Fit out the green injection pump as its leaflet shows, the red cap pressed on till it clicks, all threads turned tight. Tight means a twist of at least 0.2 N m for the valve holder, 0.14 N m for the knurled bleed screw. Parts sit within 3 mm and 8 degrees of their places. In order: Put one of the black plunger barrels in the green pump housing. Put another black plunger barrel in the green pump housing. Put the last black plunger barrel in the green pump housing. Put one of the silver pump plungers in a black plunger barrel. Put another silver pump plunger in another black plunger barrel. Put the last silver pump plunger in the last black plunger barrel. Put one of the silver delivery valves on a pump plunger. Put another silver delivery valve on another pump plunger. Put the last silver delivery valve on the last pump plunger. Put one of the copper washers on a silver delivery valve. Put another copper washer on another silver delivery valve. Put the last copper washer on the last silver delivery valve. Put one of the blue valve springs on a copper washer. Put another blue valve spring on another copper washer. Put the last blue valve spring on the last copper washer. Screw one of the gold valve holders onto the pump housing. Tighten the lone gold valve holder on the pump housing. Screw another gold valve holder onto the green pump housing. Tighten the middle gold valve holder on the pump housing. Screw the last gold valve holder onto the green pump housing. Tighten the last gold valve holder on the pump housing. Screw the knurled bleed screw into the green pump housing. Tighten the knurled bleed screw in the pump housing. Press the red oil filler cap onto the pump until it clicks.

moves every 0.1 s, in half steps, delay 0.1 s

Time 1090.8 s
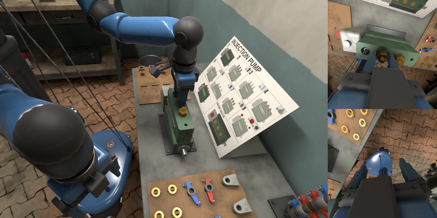C548 R466604281500600500445500417094e402568323 L516605355500600500548500412037e451555401

L500500500500390500500
L500498500500390500500
L498498499500390500500
L498500499500396500500
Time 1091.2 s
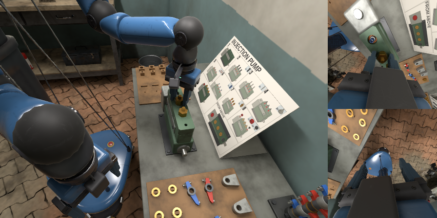C548 R466604281500600500445500417094e402568323 L516604355500600500597500476037e451555401

L500500500500408500500
L500500500498434499500
L499500502498470499500
hold
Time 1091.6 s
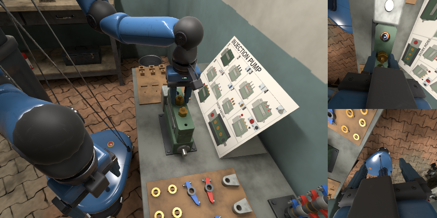C548 R466604281500600500445500417094e402568323 L516605355500600500599500515037e451555401

L500498500
L500498500500500500482
hold
L500500500
hold
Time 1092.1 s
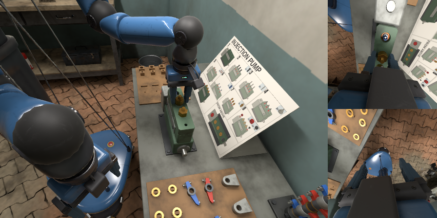C548 R466604281500600500445500417094e402568323 L516605355500600500599500516027e451555401

hold
hold
L498500499500520500500
L498500499500552500500
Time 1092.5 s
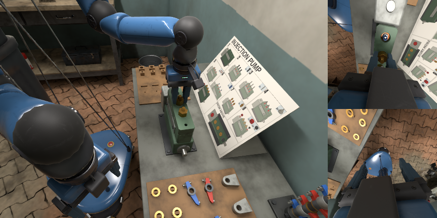C548 R466604281500600500445500417094e402568323 L516605355500600500600500510027e451555401

L498500499500580500500
L498500499500600500500
L498500499500608500500
L498500499500610500500
